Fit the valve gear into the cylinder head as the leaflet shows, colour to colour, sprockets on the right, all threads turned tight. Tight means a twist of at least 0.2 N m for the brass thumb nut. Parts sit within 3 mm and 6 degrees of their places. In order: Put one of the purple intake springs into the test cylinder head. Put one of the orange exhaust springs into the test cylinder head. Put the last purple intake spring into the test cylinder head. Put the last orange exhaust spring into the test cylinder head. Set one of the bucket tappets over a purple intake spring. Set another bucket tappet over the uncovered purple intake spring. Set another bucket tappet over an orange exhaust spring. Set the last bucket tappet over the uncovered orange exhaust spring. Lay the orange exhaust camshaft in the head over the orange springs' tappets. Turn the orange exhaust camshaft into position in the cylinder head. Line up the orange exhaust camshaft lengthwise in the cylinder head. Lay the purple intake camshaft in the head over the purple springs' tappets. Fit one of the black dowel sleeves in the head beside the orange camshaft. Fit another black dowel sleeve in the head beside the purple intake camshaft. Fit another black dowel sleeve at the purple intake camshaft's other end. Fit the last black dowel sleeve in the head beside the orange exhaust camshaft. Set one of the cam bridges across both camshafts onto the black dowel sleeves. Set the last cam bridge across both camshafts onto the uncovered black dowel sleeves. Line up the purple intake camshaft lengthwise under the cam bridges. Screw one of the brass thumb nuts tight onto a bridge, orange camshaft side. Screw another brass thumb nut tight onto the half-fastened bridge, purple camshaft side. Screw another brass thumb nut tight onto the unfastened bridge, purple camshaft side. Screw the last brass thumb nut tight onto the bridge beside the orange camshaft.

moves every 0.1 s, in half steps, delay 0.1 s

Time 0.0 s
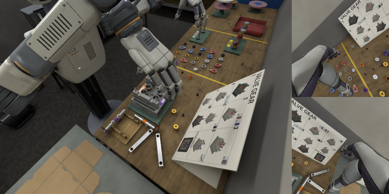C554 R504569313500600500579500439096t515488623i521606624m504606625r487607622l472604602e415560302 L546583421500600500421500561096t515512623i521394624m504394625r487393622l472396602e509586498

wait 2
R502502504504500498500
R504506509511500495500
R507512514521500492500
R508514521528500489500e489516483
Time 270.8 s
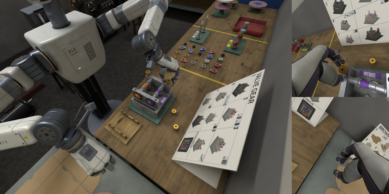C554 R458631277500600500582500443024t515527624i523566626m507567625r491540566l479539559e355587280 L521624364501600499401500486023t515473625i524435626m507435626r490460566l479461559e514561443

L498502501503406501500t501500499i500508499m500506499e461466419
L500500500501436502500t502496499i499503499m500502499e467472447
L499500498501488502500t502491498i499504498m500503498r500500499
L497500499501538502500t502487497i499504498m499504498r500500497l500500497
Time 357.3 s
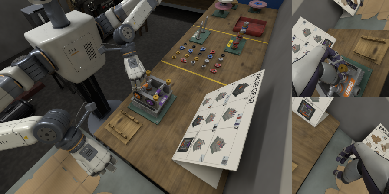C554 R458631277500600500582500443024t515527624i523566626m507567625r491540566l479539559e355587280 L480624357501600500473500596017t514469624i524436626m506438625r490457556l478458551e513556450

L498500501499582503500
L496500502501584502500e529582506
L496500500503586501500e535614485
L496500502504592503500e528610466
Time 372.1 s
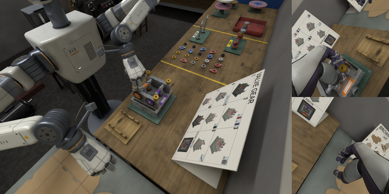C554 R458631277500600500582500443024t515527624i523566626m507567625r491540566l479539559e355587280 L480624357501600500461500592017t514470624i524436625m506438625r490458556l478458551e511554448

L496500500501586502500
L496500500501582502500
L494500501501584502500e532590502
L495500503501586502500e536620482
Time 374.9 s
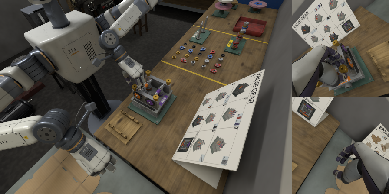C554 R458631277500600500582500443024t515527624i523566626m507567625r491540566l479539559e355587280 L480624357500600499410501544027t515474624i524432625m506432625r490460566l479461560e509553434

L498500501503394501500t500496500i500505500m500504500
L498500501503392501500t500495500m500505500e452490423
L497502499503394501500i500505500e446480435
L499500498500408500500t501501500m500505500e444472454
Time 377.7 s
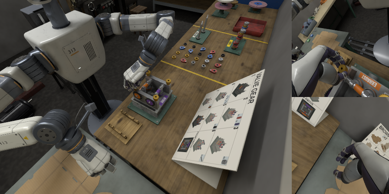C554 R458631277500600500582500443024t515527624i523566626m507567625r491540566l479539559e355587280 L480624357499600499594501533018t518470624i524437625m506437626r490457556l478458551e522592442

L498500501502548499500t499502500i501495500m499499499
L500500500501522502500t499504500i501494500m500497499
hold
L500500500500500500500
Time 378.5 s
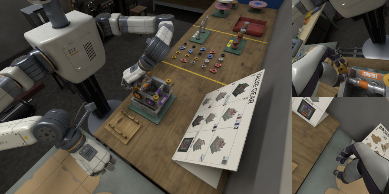C554 R458631277500600500582500443024t515527624i523566626m507567625r491540566l479539559e355587280 L480624357499600500600501507027t517474624i524431625m506433625r490460558l478459553e520593432

L501500502500418500500r500500502l501502503
L501500502500404500500r500500502l501501503e508472581
L501500502500396500500r500500502
L498498501500398500500r500500502
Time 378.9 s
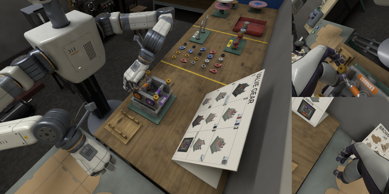C554 R458631277500600500582500443024t515527624i523566626m507567625r491540566l479539559e355587280 L480624357500600500577500563028t515474624i524431625m507432625r490460563l479461558e522590445

L497498499498404501500r500500502l500500501
L499500498498408501500r500500502l500500501
L500500500500408500500e488444508
L500500500500408500500
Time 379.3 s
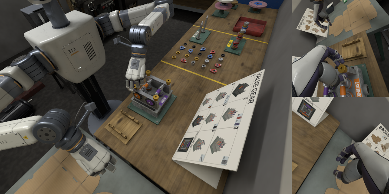C554 R458631277500600500582500443024t515527624i523566626m507567625r491540566l479539559e355587280 L480624357500600500521500598028t515474624i524431625m507432625r490460566l479461559e521581455

L499498498500404500500
L499498498500400500500t500498500i500502500m500501500
L499498498500398500500t500496500i500504500m500504500e477446420
L499500498500396500500t500496500i500504500
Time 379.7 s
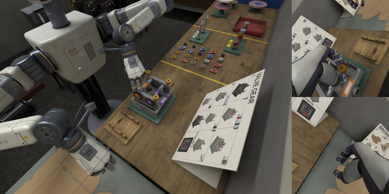C554 R458631277500600500582500443024t515527624i523566626m507567625r491540566l479539559e355587280 L480624358500600500455500589026t515474624i524432625m507432625r490460566l479461559e519571449

L499500498500406500500t500496500i500505500m500504500
L500500500502424499500t500496500i500499500m500499500
L501500502502470499500t500501500i500501500m499500500e485484469
L501500502502524499500t501496499i499502499m500502499r500500499
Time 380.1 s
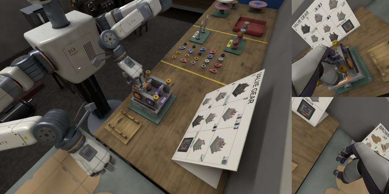C554 R458631277500600500582500443024t515527624i523566626m507567625r491540566l479539559e355587280 L480624357500600500413500549021t515470625i524435626m507434625r490460566l479461559e513563432

L501500502500570500500t501492498i499505499m500505499r500500497l501499498
L501502502500598500500m500504499e534544592
L501502502500608500500t499492498i500505499r500500497l501499497
L500500500500606500500t498492498m500503499r500500497
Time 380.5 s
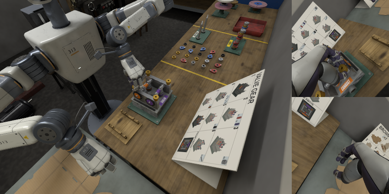C554 R458631277500600500582500443024t515527624i523566626m507567625r491540566l479539559e355587280 L480624357501600500447500585018t517469624i524435626m506436625r490460563l479460557e517566442

L500500500499602503500t497492497i499507498l500500498
L497500499499596503500r500500497l500500498
L500500500498592501500t496492497m500504498l500500498e508538516
L500500500498584501500i499505499r500499497l500499498
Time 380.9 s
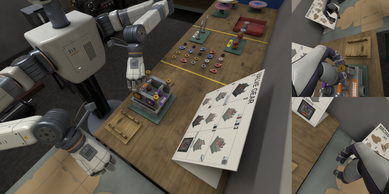C554 R458631277500600500582500443024t515527624i523566626m507567625r491540566l479539559e355587280 L479624357500600500507500600017t518468624i524436625m506435625r490460561l479460555e520577455

L502498499498572501500
L502500499500546500500t494492498i500503499r500499498l500499498
L502500499500520500500
Lt493492498r500499498l500499498
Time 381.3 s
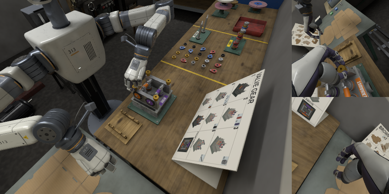C554 R458631277500600500582500443024t515527624i523566626m507567625r491540566l479539559e355587280 L479624357499600499554501584016t519468624i524438625m506436624r490459558l478459552e522584454

hold
L504500498
Lt495496499i500501500m500503499
Lt499500500i500501500m500501500r500500501l500500501
Lt500502500i500498500m500498500
Lt500502500
Li500498500m500498500
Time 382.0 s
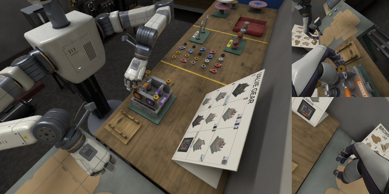C554 R458631277500600500582500443024t515527624i523566626m507567625r491540566l479539559e355587280 L479624357499600499554501584017t520469624i524438625m506435625r490458557l478458551e522584453

Lm500499500
L500500500500490500500t499500500m500501500
L500500500500470500500
L500500500501452497500
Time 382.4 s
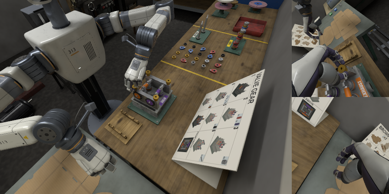C554 R458631277500600500582500443024t515527624i523566626m507567625r491540566l479539559e355587280 L480624357499600499552501585021t519471624i524436625m506433625r490458557l478458552e522584454

L500500500502444499500
L498500501500454500500e494466510
L500504500498474501500
L500506500
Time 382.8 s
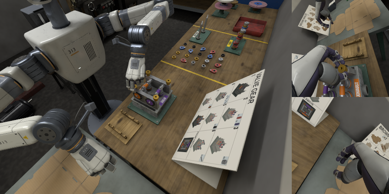C554 R458631277500600500582500443024t515527624i523566626m507567625r491540566l479539559e355587280 L480624357500600500521500598021t519471624i524435625m506434625r490458557l478458552e521578456

hold
hold
Lt496496500i500503500m501503500r500502509l501503508
hold
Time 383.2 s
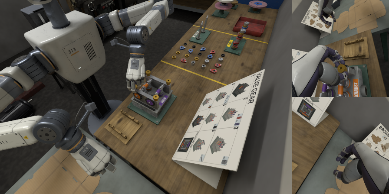C554 R458631277500600500582500443024t515527624i523566626m507567625r491540566l479539559e355587280 L480625357500600499517501598021t519471624i524435625m506434625r490458557l478458552e520577456

Lt497501500i500504500m500499500
Lt500489497i499504499m500504499r500500501l500500501
Lt502475491i498510497m499511496r500500497l500500498
Lt503471489i497512496m499513495l501500497
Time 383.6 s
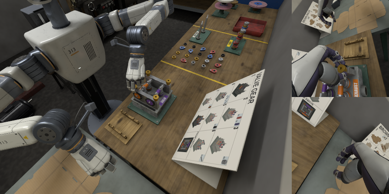C554 R458631277500600500582500443024t515527624i523566626m507567625r491540566l479539559e355587280 L480625357500600499517501598018t516469624i524438625m506435625r490460565l479461559e520577456

L500500500500502500500t503476490i498510496m500511495r500500497
L502500499500520500500t503475491i498512496m500512495r500500497l501499497
L502500499500544500500t503474490i498513496m500513495
L500500500502570499500r500500497l500500498
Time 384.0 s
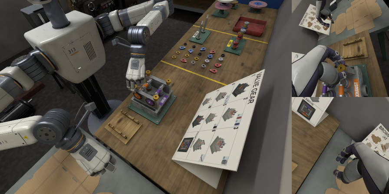C554 R458631277500600500582500443024t515527624i523566626m507567625r491540566l479539559e355587280 L480625357500600499522501597016t517468624i524438625m506436625r491460562l479461556e521578456

L500500500502586499500i498514495r500500497l500500498
L498500501500596500500t498472487i497517493m500513494l500500498
L498500501498596501500t496469486i497518493m500515494r499499498l500499498e501534437
L496500502500584500500t494469485i497518493m500515493
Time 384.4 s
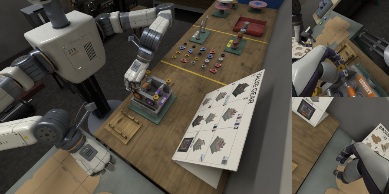C554 R458631277500600500582500443024t515527624i523566626m507567625r491540566l479539559e355587280 L480625357500600500576500565012t525465623i523437625m505439624r491460558l479460553e522587450

L496498502500568500500t491470486i498519493m501513494l500499499
L499498503500542500500t489472486i498516493r500499499l500499499
Lt493473486i498513494
Lt494478488i498511495m500515493r500499499l500499499
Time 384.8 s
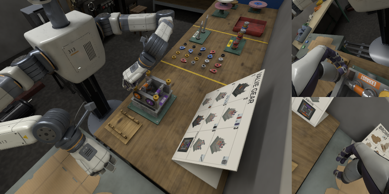C554 R458631277500600500582500443024t515527624i523566626m507567625r491540566l479539559e355587280 L479625358499600500596501529000t526455620i523445623m505440624r490459557l478459552e521591439

Lr500498499
Lt493479489i497512496
Lt495482491i497511496m500514494r500499500
Lt494496498i499503499m500506497r500501502l501501503
Lt491514504i501493501m501497500r500502506l501503505
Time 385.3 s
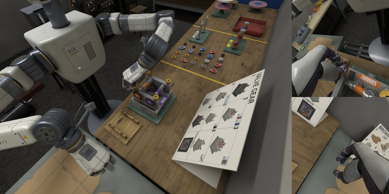C554 R458631277500600500582500443024t515527624i523566626m507567625r491540566l479539559e355587280 L479625358499600500596501528000t527453620i523444624m506440624r490457556l478458551e521591439

L507500496t490521505i501489502m501493501r500503507l501502507
Lt489523505m501493501r500501507
L508502494499498498500t487522504m500495501l500500504
Lt487513500i500498500m500498500r500500502
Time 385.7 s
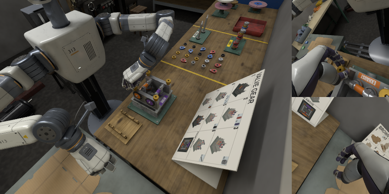C554 R458631277500600500582500443024t515527624i523566626m507567625r491540566l479539559e355587280 L479624358499600500596501529024t519473625i524434626m507433625r490460564l479461558e521591439

Lt496501500r500500501
L499500503500490500500t501495500m500501500
L501500502500468500500
L502500499500442500500t502496500e505480551
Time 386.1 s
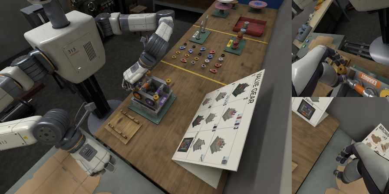C554 R458631277500600500582500443024t515527624i523566626m507567625r491540566l479539559e355587280 L479625357499600500595501531030t513478625i524433626m507432625r490460566l479461560e521591439

L502500499499420498500
L499498503499410498500
L498498501500404500500
L500498500498410501500e491448540
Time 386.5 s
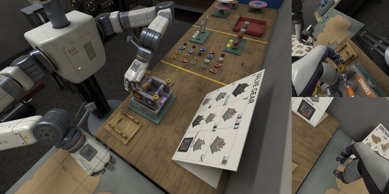C554 R458631277500600500582500443024t515527624i523566626m507567625r491540566l479539559e355587280 L480625358500600500562500579026t515474625i524433626m507433625r490460566l479461560e522586450

L499500498498424501500
L500500500498446501500
L499498498500472500500
L500500500
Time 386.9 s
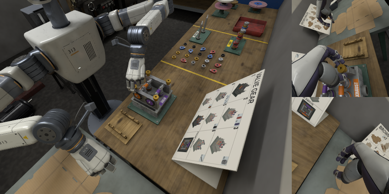C554 R458631277500600500582500443024t515527624i523566626m507567625r491540566l479539559e355587280 L480625357500600499519501598026t515474625i524433626m507433625r490460566l479461560e520577456

L500500500
Lt500494500i500506500m500505500
hold
Lt500494500i500506500m500502500
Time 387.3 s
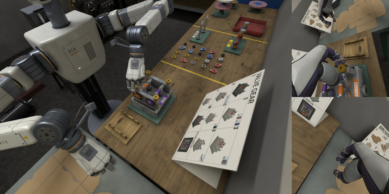C554 R458631277500600500582500443024t515527624i523566626m507567625r491540566l479539559e355587280 L480625357500600500518500598021t515471625i524435626m507435626r490460566l479461560e520576456

Lt501494499i499504499m500503499
Lt502480493i498510497m499510496r500500498l500500498
Lt504469486i497515494m499516493r500500497
L500500500500510500500t503474489i498513495m499513494l501500497
L500500500500534500500t503476490i498513495r500500497
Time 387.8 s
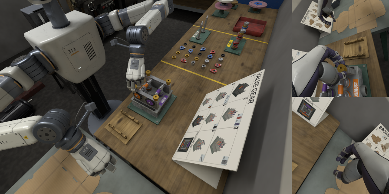C554 R458631277500600500582500443024t515527624i523566626m507567625r491540566l479539559e355587280 L480625357500600500518500598016t515468624i524437626m506436625r490460564l478461558e520576456

L500500500500562500500r500500497l501499497e509546487
L500500500501586502500t501476491e512566470
L498500501501592502500t499471488i498516494m500514494r500500497l500500498
L496500502500584500500t497468486i497519493m500514494l500500498
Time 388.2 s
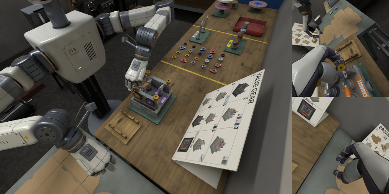C554 R458631277500600500582500443024t515527624i523566626m507567625r491540566l479539559e355587280 L480625357500600500560500580015t521467624i524436625m505438625r490460560l479460555e522584453

L496498502500564500500t495467484m500515493r500499497l500500498
L496498502500536500500l500499498
Lt491468485i498519493l500499498
Lt490469485m502513494r499499499
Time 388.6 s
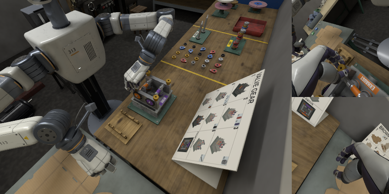C554 R458631277500600500582500443024t515527624i523566626m507567625r491540566l479539559e355587280 L480625357499600500584501554012t524466624i523437625m504440624r491459558l479460553e522591445

hold
Lt490473487i497515494m502512494l500499499
Lt494488496i498506498m500505498l500499500
Lt500501500i500499500m499500500r501500500l500500501
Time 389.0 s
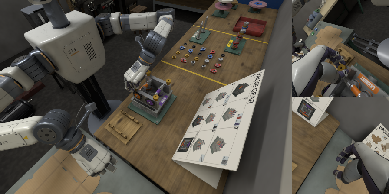C554 R458631277500600500582500443024t515527624i523566626m507567625r491540566l479539559e355587280 L480625357499600500585501553013t524466624i525438625m505439625r490458557l478458551e522591445

Lt501502500i500496501m499499500l500501501
Lt501504499i500494500m499497499
L500500500t500503500m499497499
Li500498500
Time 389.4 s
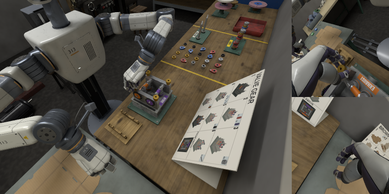C554 R458631277500600500582500443024t515527624i523566626m507567625r491540566l479539559e355587280 L480624357500600500585501553020t524470624i524434625m504436624r491458557l478459552e522591445

Lt497503500m501499500r500502502l500500502
L500500500500498500500t494502501m502499501r499501506
L500502500500480500500t493502500m502499501l501502505
L500502500500454500500i499500500m502499501r500500503e501482533
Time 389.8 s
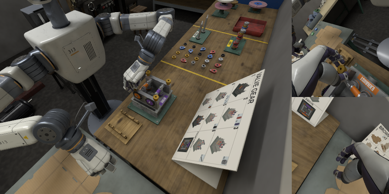C554 R458631277500600500582500443024t515527624i523566626m507567625r491540566l479539559e355587280 L480624357500600500584500554024t520473624i524433625m505434625r490460561l478459554e522591445

L501500502500428500500t497501500r500500502l501501504
L501498502500412500500r500500502e494444552
L500498500500414500500l500500502
L499498498500424500500t499500500r500500502
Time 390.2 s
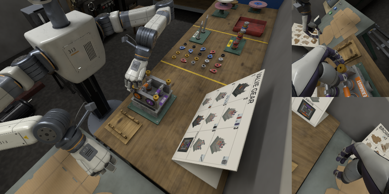C554 R458631277500600500582500443024t515527624i523566626m507567625r491540566l479539559e355587280 L480625358500600500546500589026t516474624i523433625m506433625r490460564l479461558e522584453

L499500498498448501500r500500502
L500500500498474501500
hold
Lt500499500i500501500m500502500
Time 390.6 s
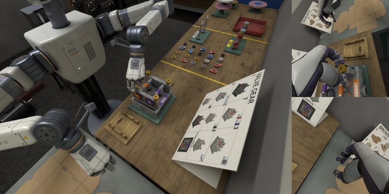C554 R458631277500600500582500443024t515527624i523566626m507567625r491540566l479539559e355587280 L480625357500600499517501599026t515474624i523433625m506433625r490460566l479461559e521578456

Lt500495500i500505500m500505500
Lm500505500
Lt500496500i500505500m500501500
Lt500499500i500501500m500502499
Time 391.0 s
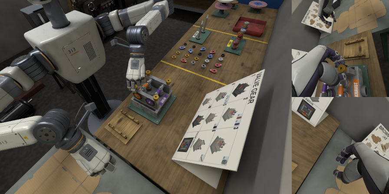C554 R458631277500600500582500443024t515527624i523566626m507567625r491540566l479539559e355587280 L480625357500600499517501599020t515471625i524436626m506436626r490460566l479461559e521578456

Lt501485495i499507497m500508496r500500498l500500499
Lt503473489i498514494m499515493r500500497l501500497
Lt504466485i497518493m499519492
Lm499518492r500500497l501499497
L500498500500516500500r500500497e500500500
L500500500502540499500l500500498
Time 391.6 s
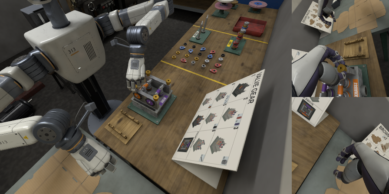C554 R458631277500600500582500443024t515527624i523566626m507567625r491540566l479539559e355587280 L480625357500600499517501598016t515468624i523438625m506437625r490460563l479461556e521578456

L500500500502568499500r500500497l500500498e510548484
L500500500500588500500
L498500501498592501500t499468485i498518493r500499497l500499498
L496500502500582500500t495469485i498519493m501514493l500499498
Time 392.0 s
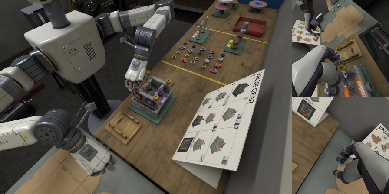C554 R458631277500600500582500443024t515527624i523566626m507567625r491540566l479539559e355587280 L480625357500600500556500583014t522467624i523437625m504439625r490460559l479460554e522585452

L494498505500558500500
L497498504500528500500t489471486r499499498l500499499
hold
Lt486471486r500499499l500499499
